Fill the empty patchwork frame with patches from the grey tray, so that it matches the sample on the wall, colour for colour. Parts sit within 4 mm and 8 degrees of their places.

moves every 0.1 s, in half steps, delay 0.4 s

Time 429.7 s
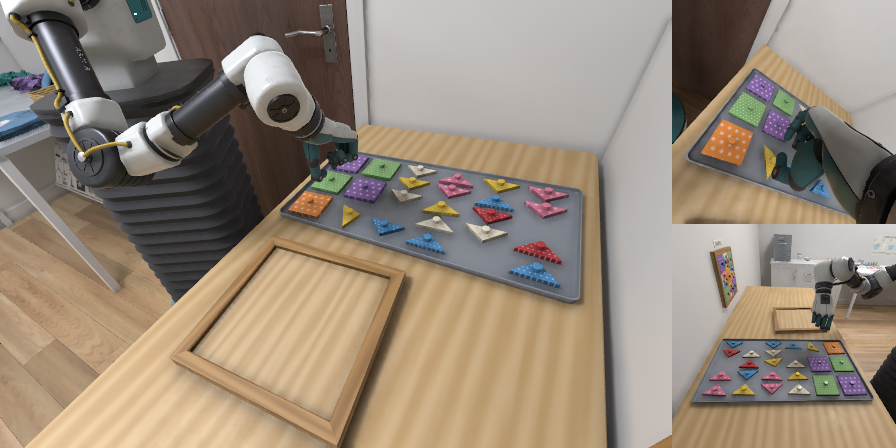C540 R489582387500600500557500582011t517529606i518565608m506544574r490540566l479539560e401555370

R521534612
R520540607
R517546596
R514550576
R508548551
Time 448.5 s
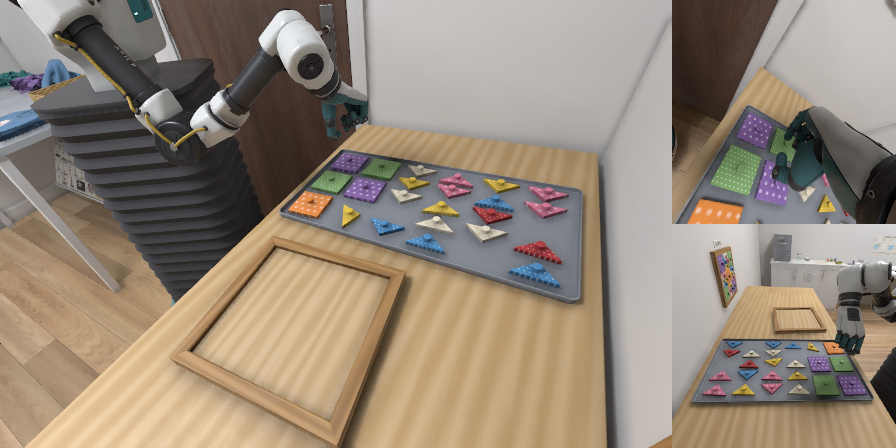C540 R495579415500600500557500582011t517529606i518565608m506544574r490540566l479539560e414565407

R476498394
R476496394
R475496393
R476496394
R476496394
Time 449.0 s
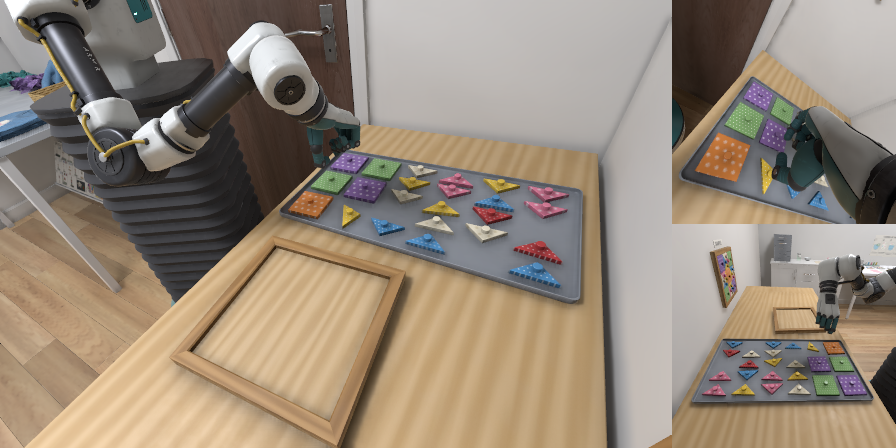C540 R490579388500600500557500582011t517529606i518565608m506544574r490540566l479539560e405557376

R476496394
R476498397
R479498405
R482496419
R484496439
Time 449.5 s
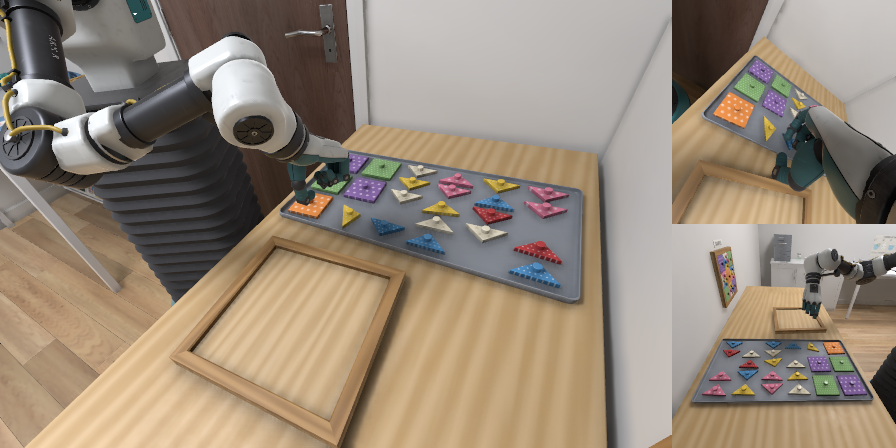C540 R484579360500600500557500582011t517529606i518565608m506544574r490540566l479539560e396542355

R489496458
R493496479
hold
hold
hold
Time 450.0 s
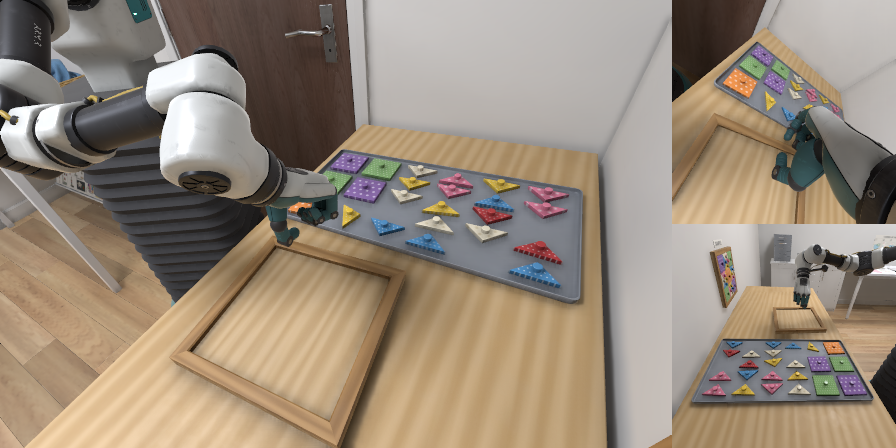C540 R479579339500600500557500582011t517529606i518565608m506544574r490540566l479539560e395532349

R506496534
R513498566
R518500598
R521500612
R521502620
R523502619
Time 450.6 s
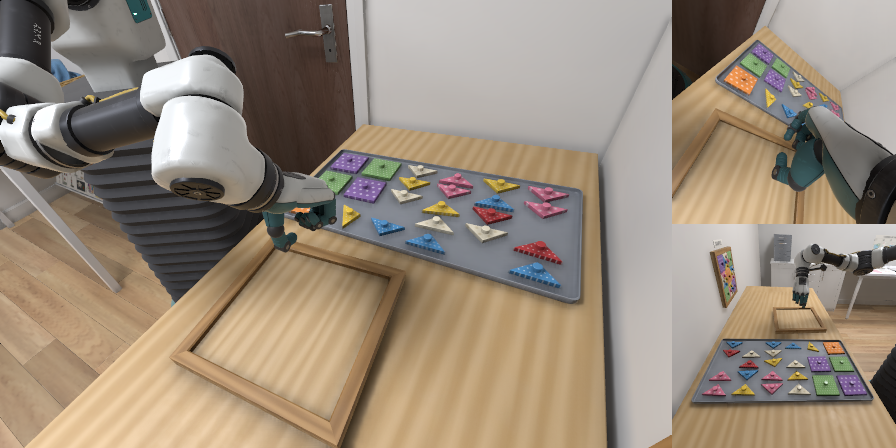C540 R480579339500600500557500582011t517529606i518565608m506544574r490540566l479539560e395532348

R523506619
R524508620
R524510617
R524512617
R523516616
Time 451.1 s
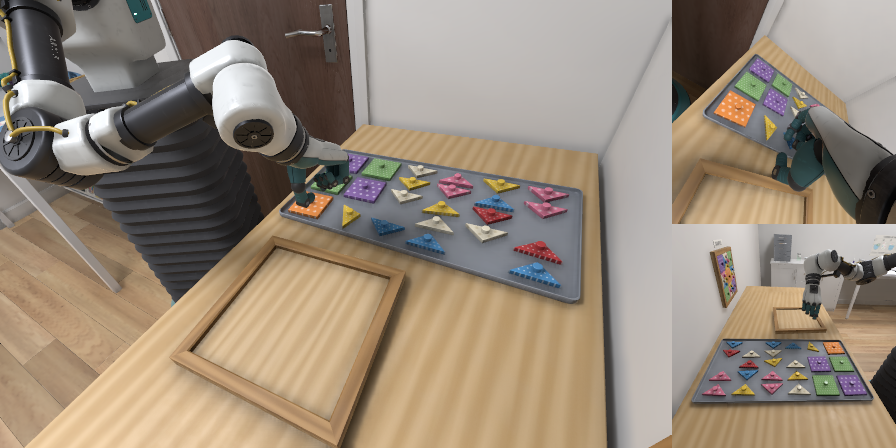C540 R485580366500600500557500582011t517529606i518565608m506544574r490540566l479539560e396544357

R521520617
R521522615
R521526615
R523534613
R520540607
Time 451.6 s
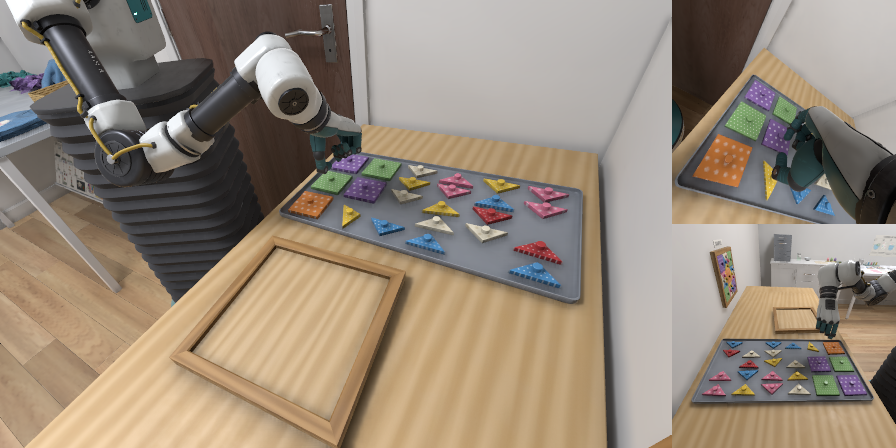C540 R491584396500600500557500582011t517529606i518565608m506544574r490540566l479539560e405561382

R517546596
R513550578
R508548551
R504540527
R500522508
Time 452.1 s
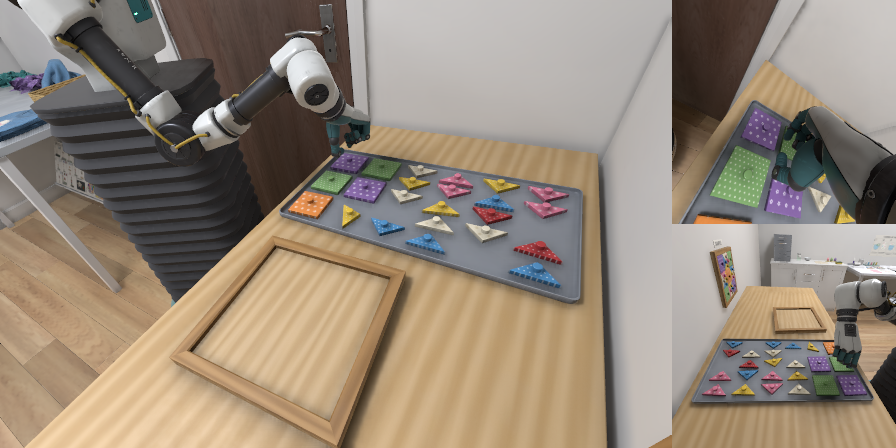C540 R497592424500600500557500582011t517529606i518565608m506544574r490540566l479539560e412567414

R499508504
hold
hold
hold
R499492501
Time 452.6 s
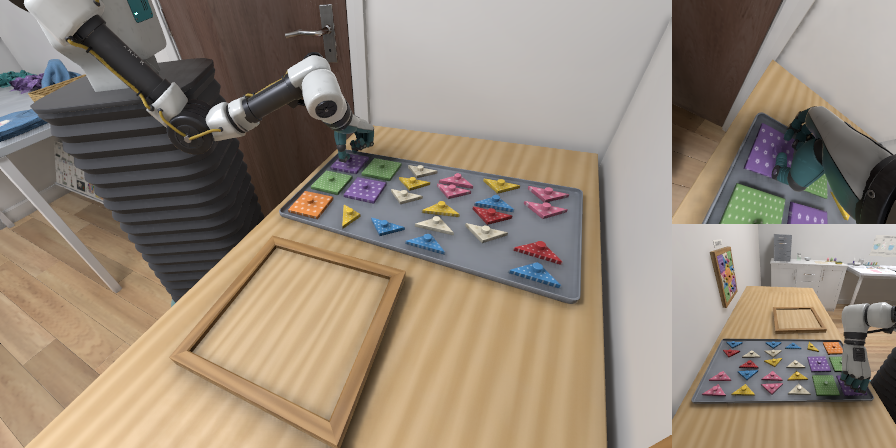C540 R500603435499600500557500582011t517529606i518565608m506544574r490540566l479539560e412567425

R499486501
R499466501
R497444500
R497430494
R494426486
R492424463
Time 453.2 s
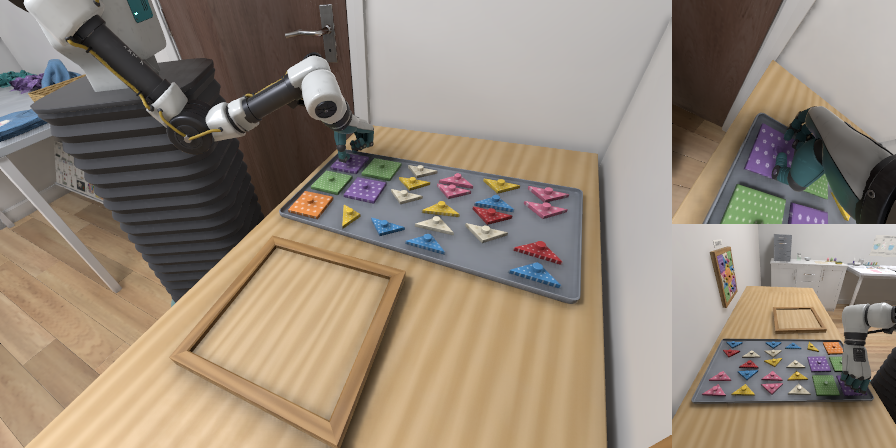C540 R500602435500600500557500582011t517529606i518565608m506544574r490540566l479539560e412567426

R487424439
R480442415
R476464402
R475484395
R476494394
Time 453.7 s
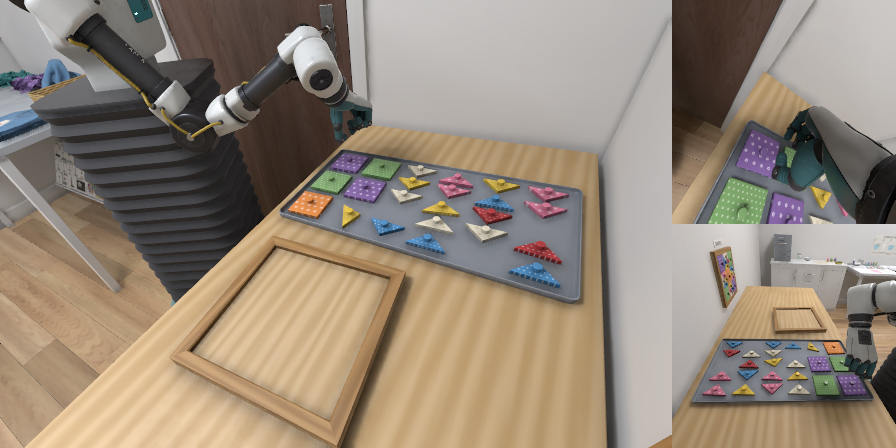C540 R499587432500600500557500582011t517529606i518565608m506544574r490540566l479539560e415566423

R476498394
R476496394
R476496394
R476496394
R476498394
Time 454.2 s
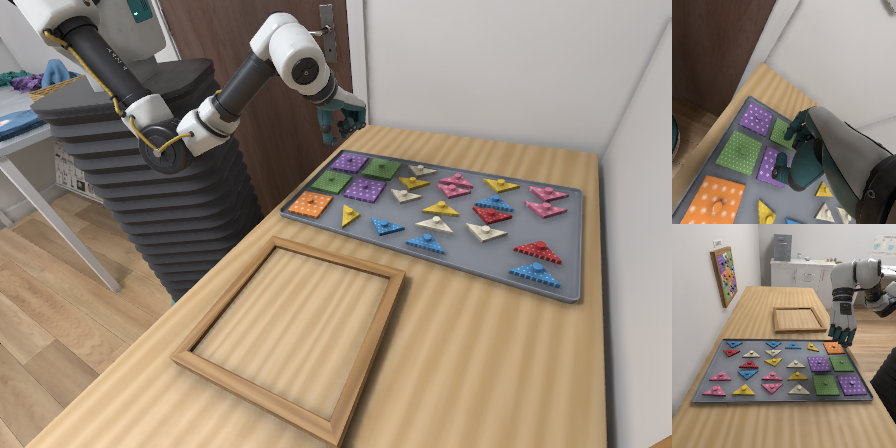C540 R494579407500600500557500582011t517529606i518565608m506544574r490540566l479539560e411563394

R475498393
R476498394
R476496394
R476496394
R477496395
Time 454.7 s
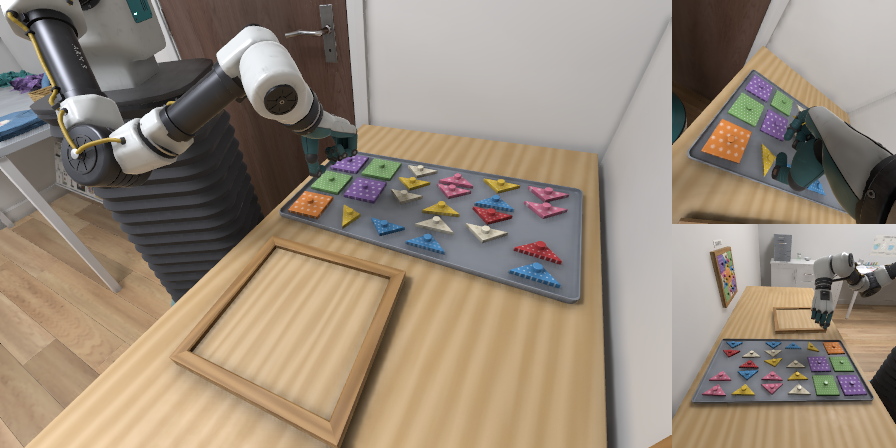C540 R488579380500600500557500582011t517529606i518565608m506544574r490540566l479539560e400551366

R479496408
R482496422
R484496439
R489496455
R493496479
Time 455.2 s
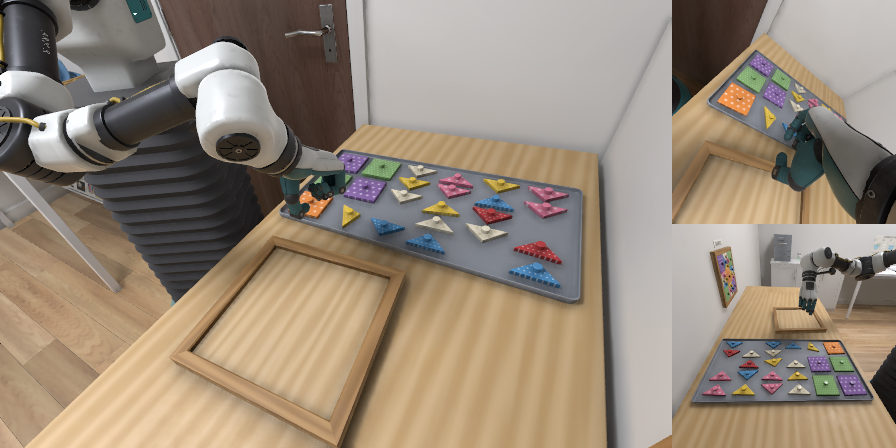C540 R482579352500600500557500582011t517529606i518565608m506544574r490540566l479539560e394536351

hold
hold
hold
R506496534
R513498566
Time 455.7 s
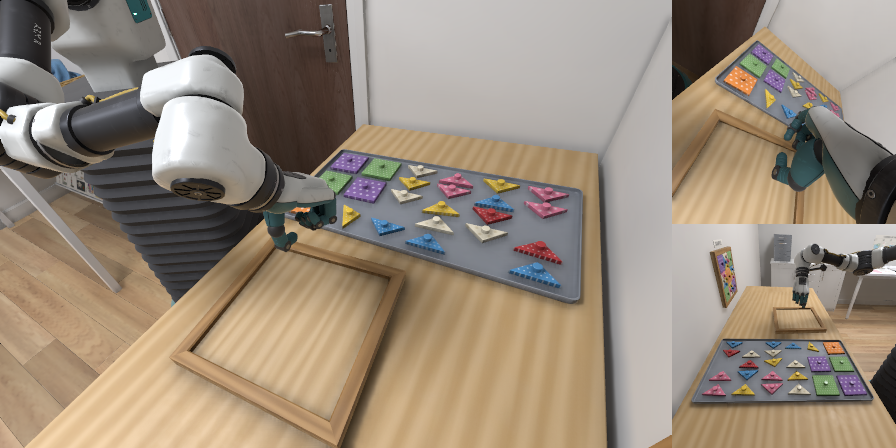C540 R479579338500600500557500582011t517529606i518565608m506544574r490540566l479539560e395532348

R518500598
R520500610
R521502620
R523504622
R523506619
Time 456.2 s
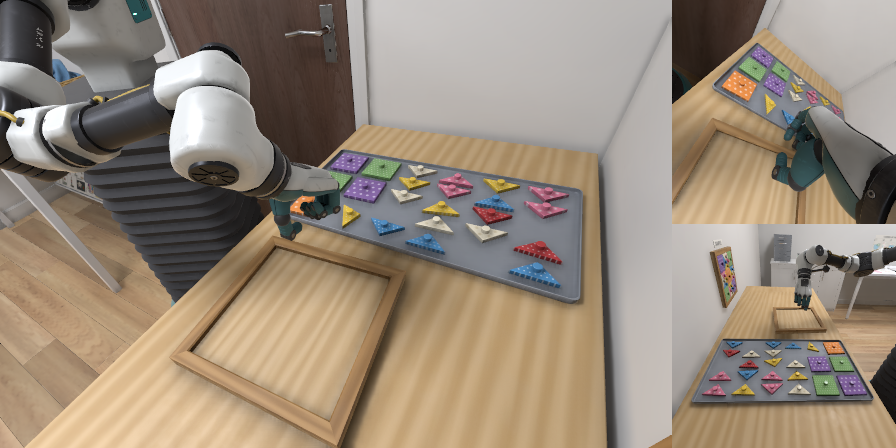C540 R481579346500600500557500582011t517529606i518565608m506544574r490540566l479539560e395533349

R524508620
R524510617
R523512619
R523514616
R523518616
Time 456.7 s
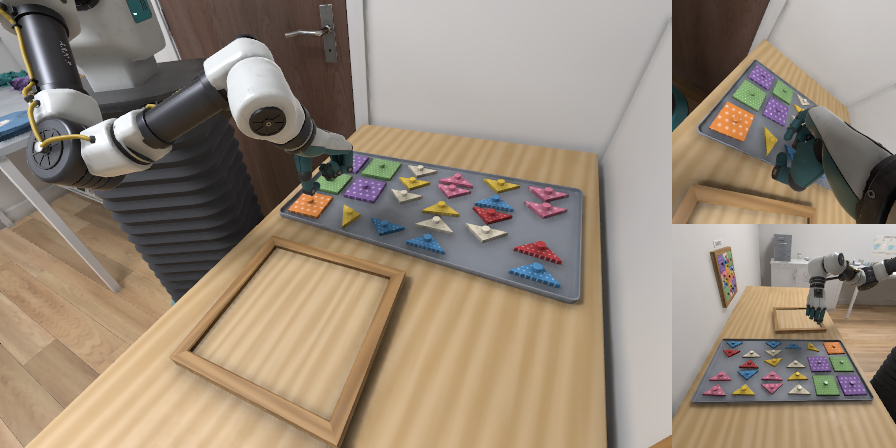C540 R487581375500600500557500582011t517529606i518565608m506544574r490540566l479539560e397547360

R521524617
R523528616
R521534612
R520538607
R517546593
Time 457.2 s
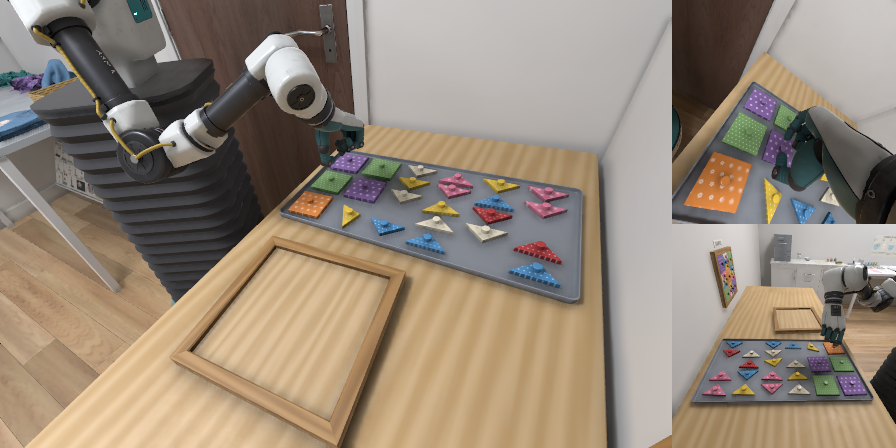C540 R493585404500600500557500582011t517529606i518565608m506544574r490540566l479539560e407563388

R514550576
R507548549
R503538528
R500522511
hold
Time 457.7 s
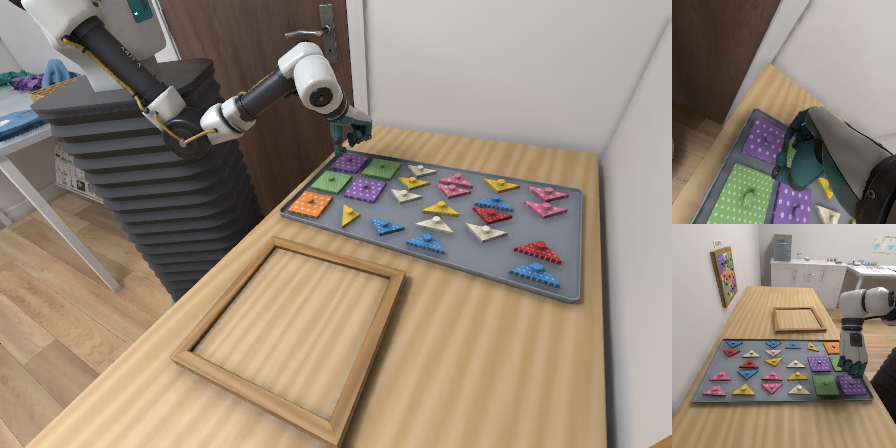C540 R498596430500600500557500582011t517529606i518565608m506544574r490540566l479539560e412567419

R499498501
hold
hold
R499494501
R499486501
R499466501
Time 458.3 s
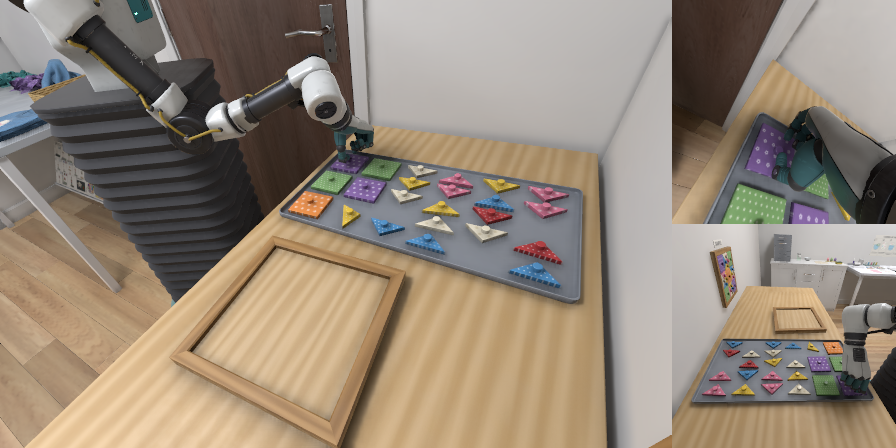C540 R499603435500600500557500582011t517529606i518565608m506544574r490540566l479539560e411567426

R497444500
R497430494
R494426486
R492424463
R487424439
R482444417
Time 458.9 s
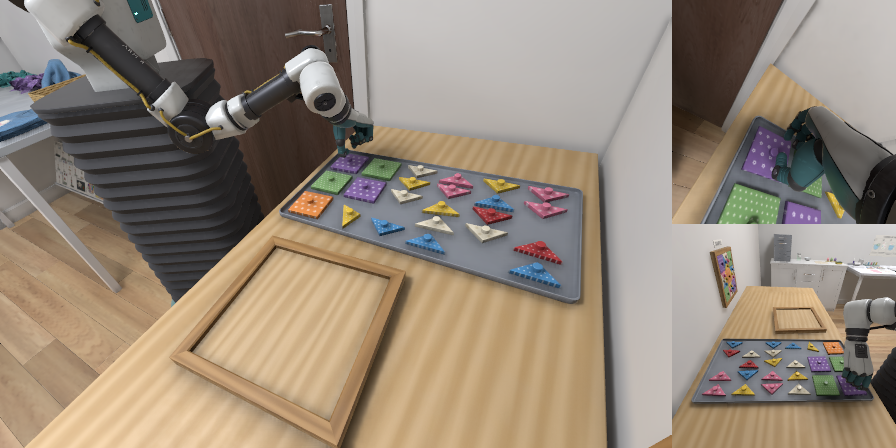C540 R499598435500600500557500582011t517529606i518565608m506544574r490540566l479539560e412567426

R476466402
R475484393
R476492394
R476496394
R476496394
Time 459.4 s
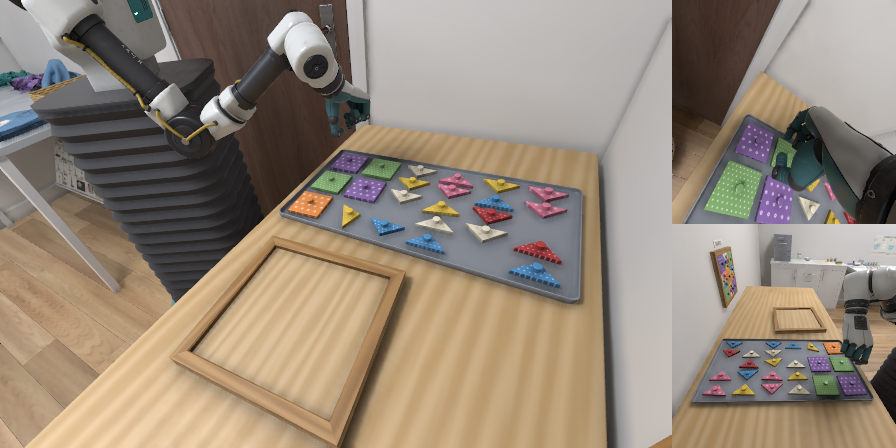C540 R497580424500600500557500582011t517529606i518565608m506544574r490540566l479539560e415565414

R476498394
R475498393
R476498394
R476496394
R477496393
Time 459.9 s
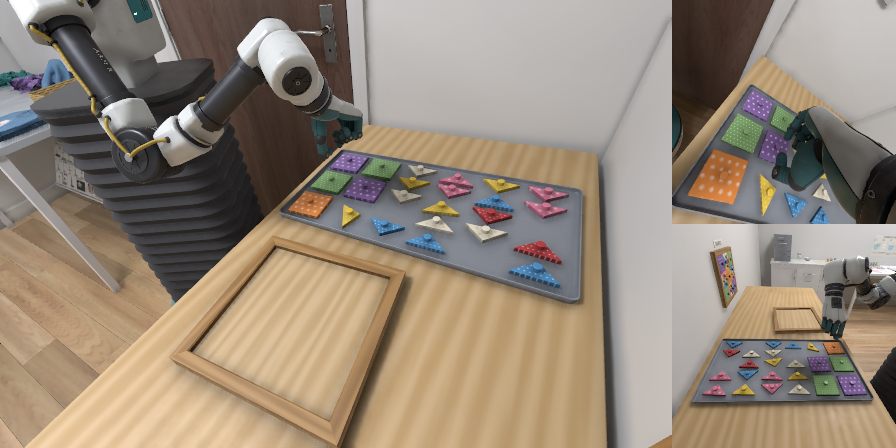C540 R491579396500600500557500582011t517529606i518565608m506544574r490540566l479539560e407560381

R476496394
R475496393
R475496395
R479496405
R482496419
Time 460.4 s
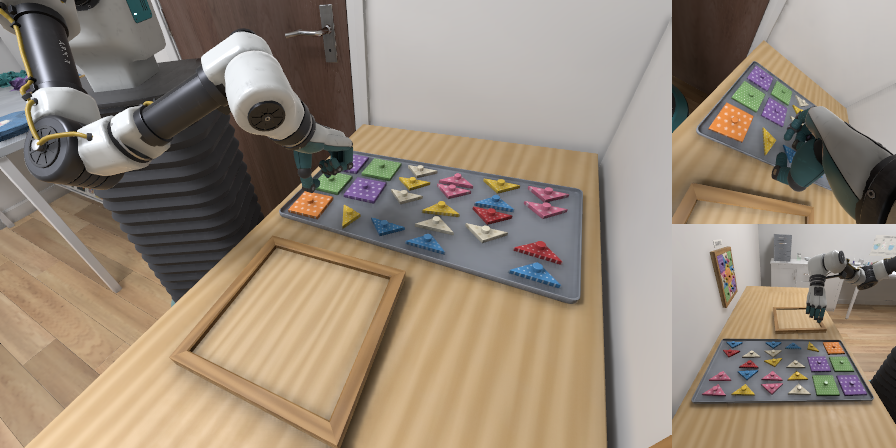C540 R486579369500600500557500582011t517529606i518565608m506544574r490540566l479539560e397545358

R486496441
R489498460
R493496479
hold
hold
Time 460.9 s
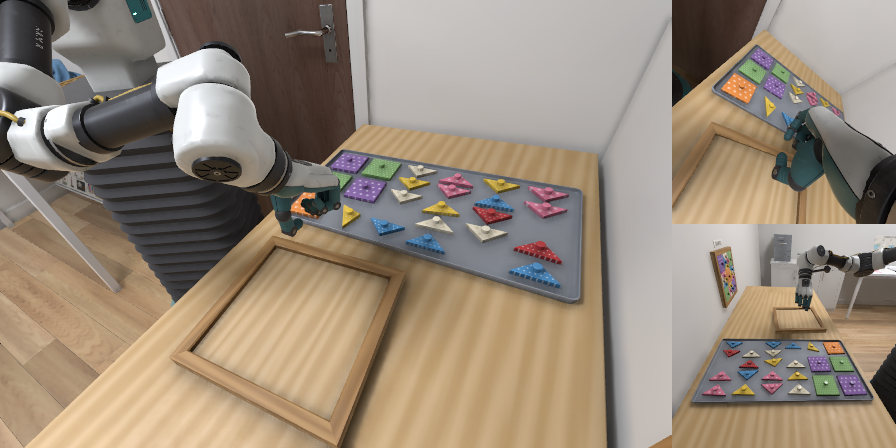C540 R480579343500600500557500582011t517529606i518565608m506544574r490540566l479539560e394533349

hold
R504498533
R513498566
R518498598
R521498612
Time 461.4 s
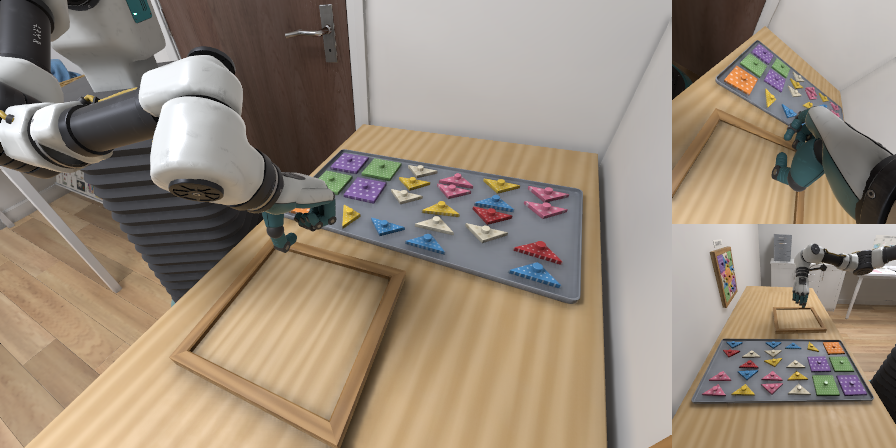C540 R479579337500600500557500582011t517529606i518565608m506544574r490540566l479539560e395531348

R523502619
R524504620
R523506619
R523508619
R523512619
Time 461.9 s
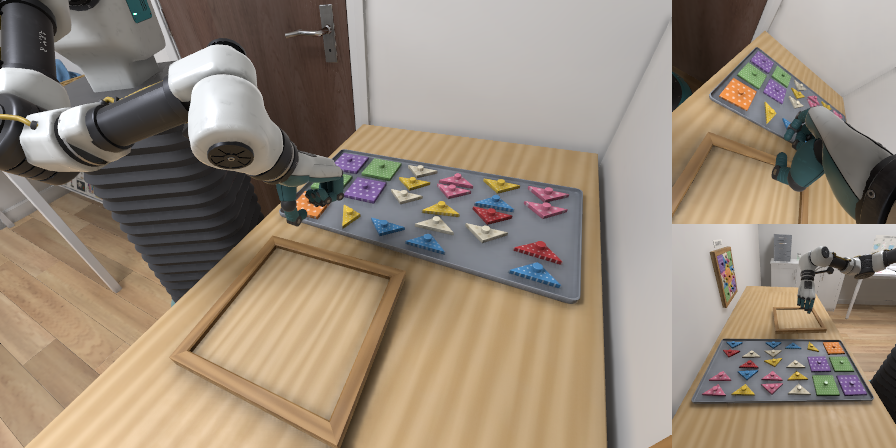C540 R482579354500600500557500582011t517529606i518565608m506544574r490540566l479539560e394537351

R523514619
R524516617
R524518617
R521522615
R521526615
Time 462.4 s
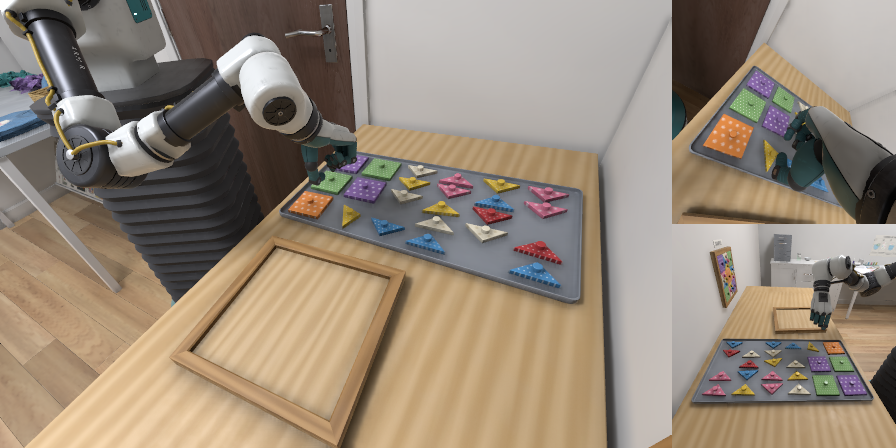C540 R489582384500600500557500582011t517529606i518565608m506544574r490540566l479539560e401554370

R521534615
R520540607
R517548596
R513550578
R508548551
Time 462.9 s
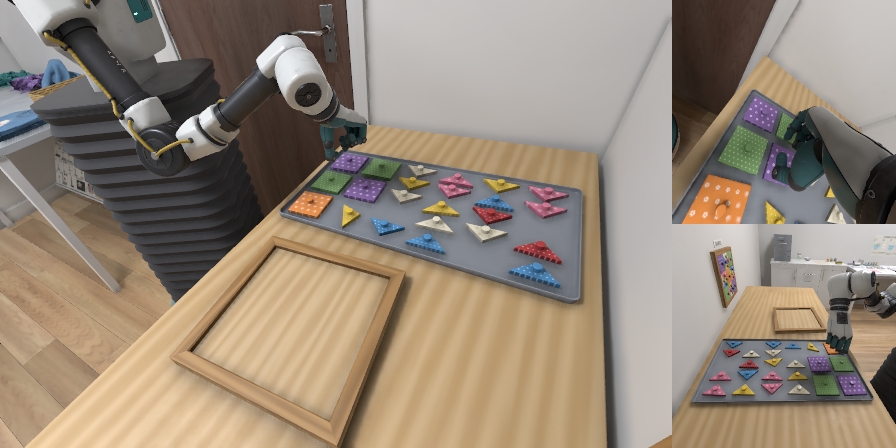C540 R495588413500600500557500582011t517529606i518565608m506544574r490540566l479539560e410566402

R504540527
R500524511
hold
hold
hold
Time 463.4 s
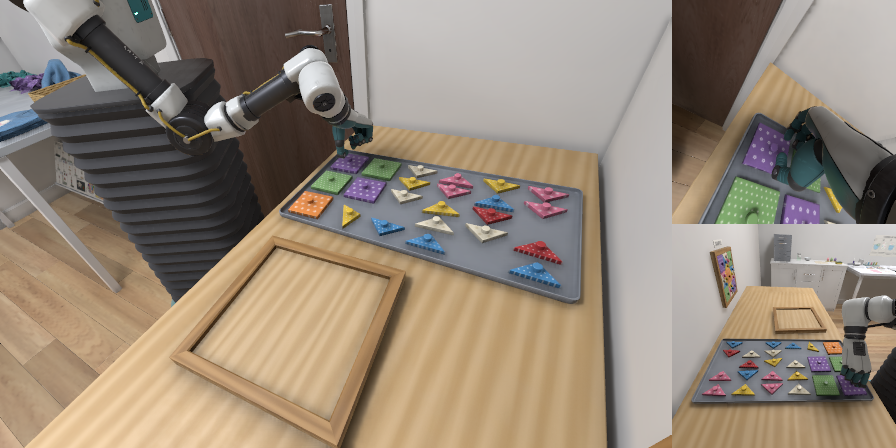C540 R499600434500600500557500582011t517529606i518565608m506544574r490540566l479539560e412567424

R499492501
R499486501
R500466500
R499444499
R497430494
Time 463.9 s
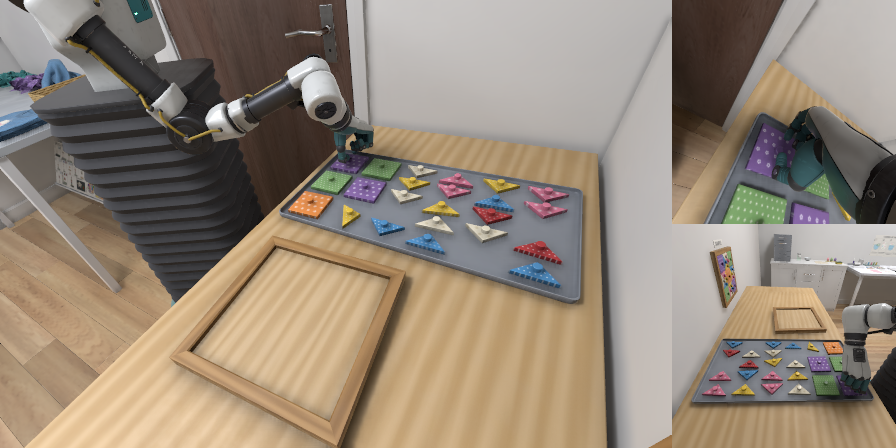C540 R499603435500600500557500582011t517529606i518565608m506544574r490540566l479539560e411567426

R494426486
R490424465
R486424441
R482444417
R477464401
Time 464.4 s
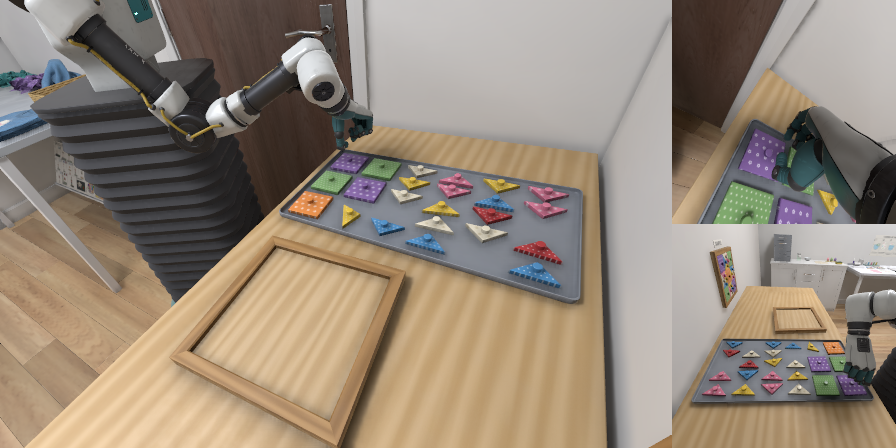C540 R499592434500600500557500582011t517529606i518565608m506544574r490540566l479539560e413566426

R475484395
R476492394
R477496395
R476496394
R475498395
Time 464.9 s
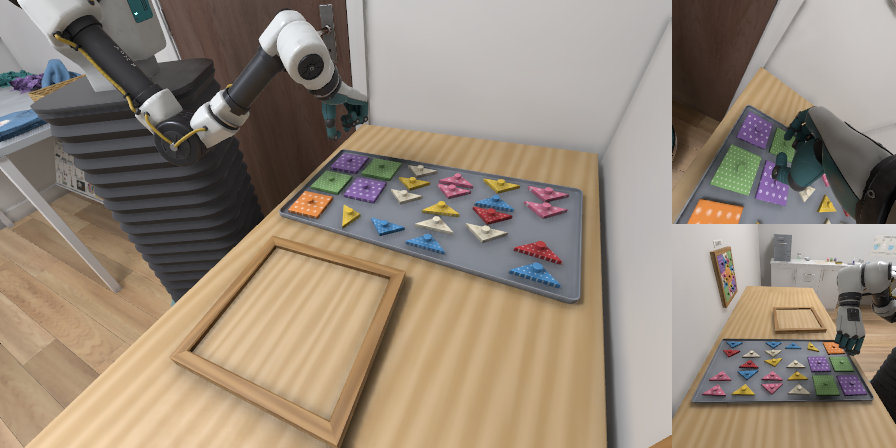C540 R495579415500600500557500582011t517529606i518565608m506544574r490540566l479539560e414565407

R476498394
R476498394
R476496391
R475496393
R476496394
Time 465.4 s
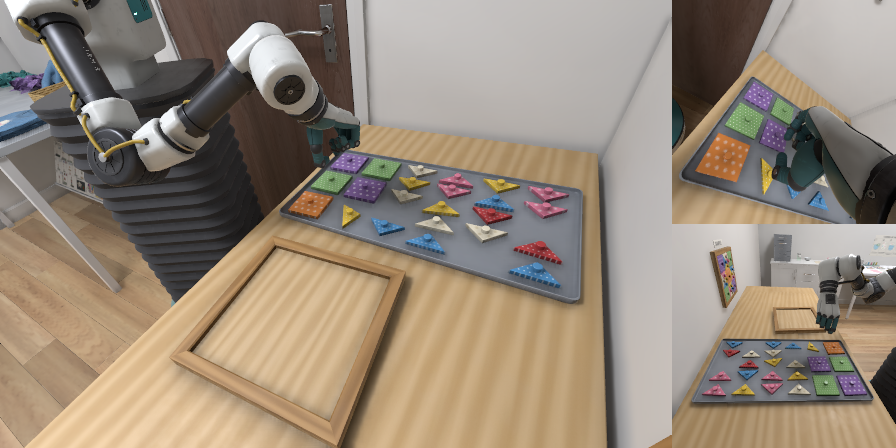C540 R490579388500600500557500582011t517529606i518565608m506544574r490540566l479539560e405557376

R476498394
R476496394
R479496405
R483496421
R486496441
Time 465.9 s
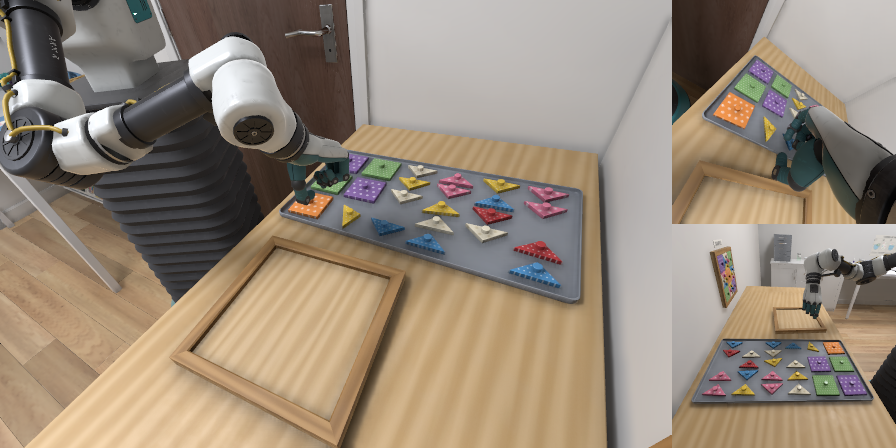C540 R484579361500600500557500582011t517529606i518565608m506544574r490540566l479539560e395542355

R489496458
R493496479
hold
hold
R497496503
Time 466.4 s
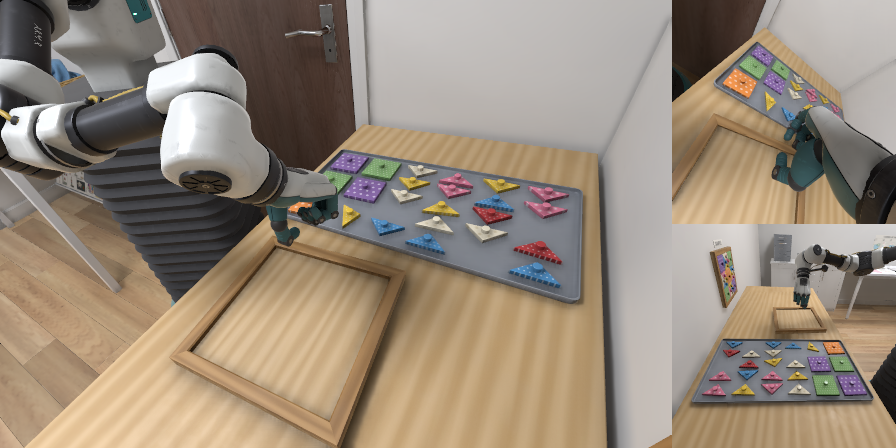C540 R480579340500600500557500582011t517529606i518565608m506544574r490540566l479539560e395532349

hold
R501496518
R508496548
R516498581
R520500605
R521502617
R524502620
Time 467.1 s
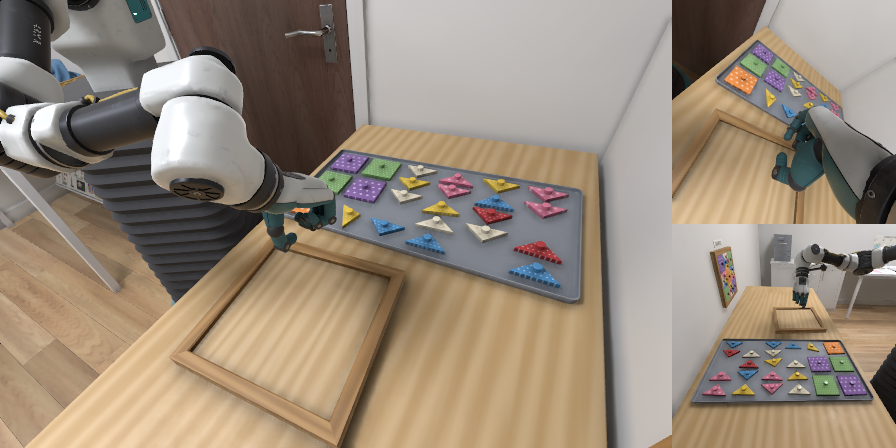C540 R479579338500600500557500582011t517529606i518565608m506544574r490540566l479539560e395532348

R524504620
R523506619
R523510616
R524512617
R523514619
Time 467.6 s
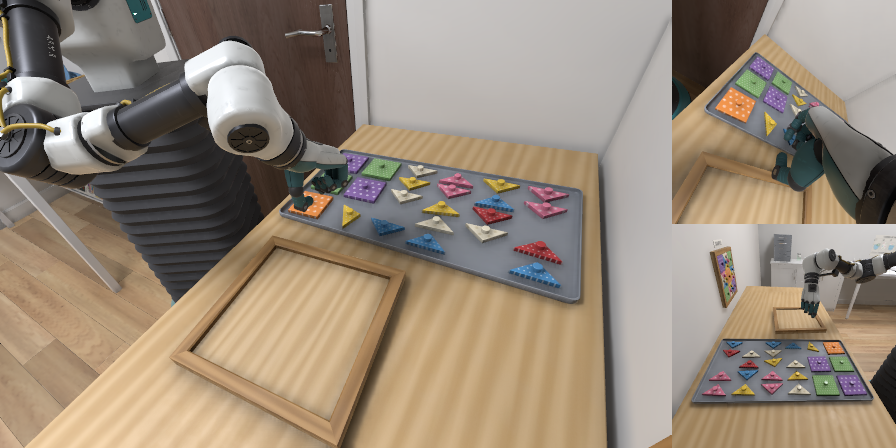C540 R484580363500600500557500582011t517529606i518565608m506544574r490540566l479539560e395542355

R523516619
R523522616
R523526616
R520530613
R520536610
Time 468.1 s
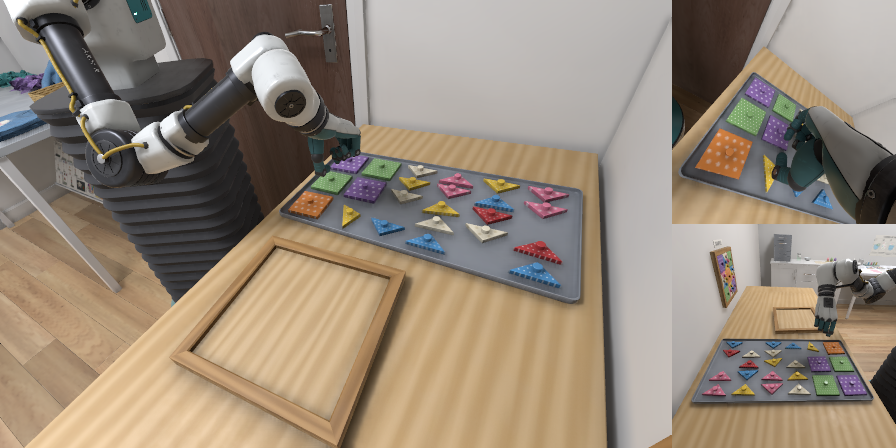C540 R491583393500600500557500582011t517529606i518565608m506544574r490540566l479539560e404559379

R520544602
R517550588
R511548562
R504544538
R500530517
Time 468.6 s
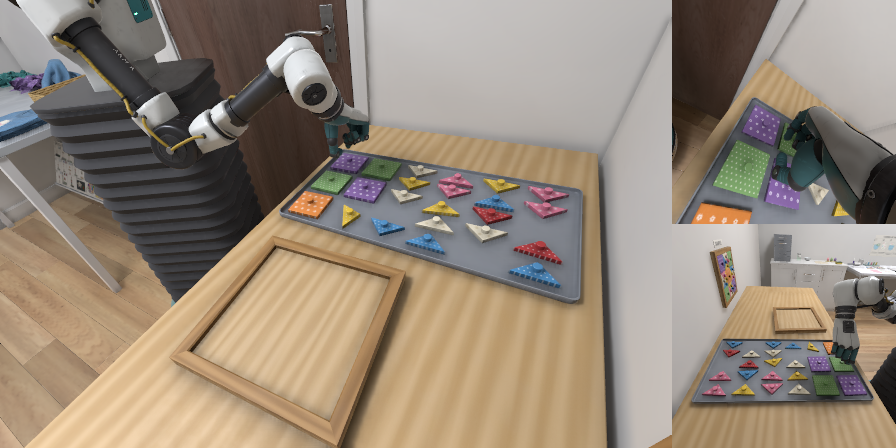C540 R497591421500600500557500582011t517529606i518565608m506544574r490540566l479539560e411567411

R499514507
hold
hold
R499494501
R499488501
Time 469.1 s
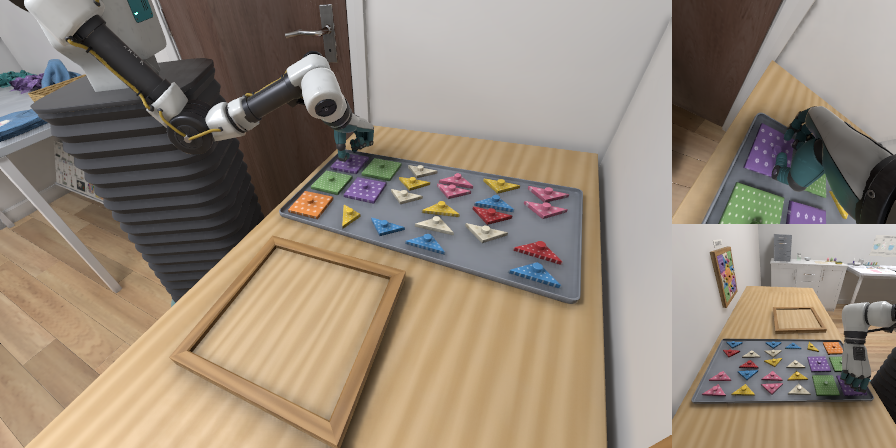C540 R499603435500600500557500582011t517529606i518565608m506544574r490540566l479539560e411567425

R499466501
R500442500
R497428494
R494428486
R492424463
R486426441
